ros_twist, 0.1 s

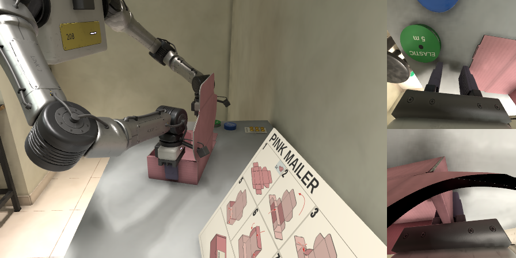R 394 -111 27, 1 0 -100, -3 -100 0, 9. L 404 316 26, 0 -1 -100, -3 -100 1, 36. Base. Camera 616 -825 483, -20 90 -38, 98 22 0

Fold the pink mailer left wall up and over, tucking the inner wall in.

right_twist: {linear: {x: 0.000, y: 0.000, z: 0.000}, angular: {x: 0.00, y: 0.00, z: 0.00}}
right_gripper: {position: 0.007}
left_twist: {linear: {x: 0.000, y: -0.014, z: -0.032}, angular: {x: 0.00, y: 0.00, z: 0.00}}
left_gripper: {position: 0.036}
cmd_vel: {linear: {x: 0.000, y: 0.000}, angular: {z: 0.00}}
